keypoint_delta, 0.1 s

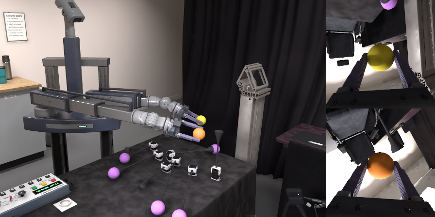R 182 528 1317, 96 23 -18, 28 -59 76, 58. L 233 570 1637, 89 40 -19, 21 0 98, 58. Camera 793, 0 29 96, 100 -1 0

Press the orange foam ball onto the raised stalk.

R522489512509465497498493494 L500500500498500490502500510
